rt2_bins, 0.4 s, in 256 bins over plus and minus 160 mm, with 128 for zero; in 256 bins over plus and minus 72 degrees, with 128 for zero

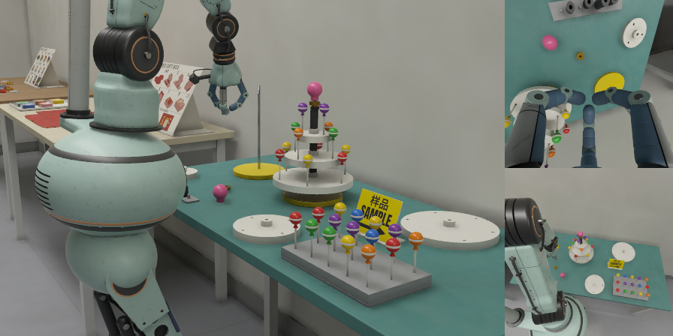R 329 150 242, 18 23 -96, 61 74 29, 12, tips 0 -14 133, 12 7 132, -12 7 132. Base. Camera -503 -1315 499, 51 82 -24, 85 -53 0

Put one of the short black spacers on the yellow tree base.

0 114 166 88 128 125 92 233 128 128 128 128 128 128 128 128 128 128 128 128
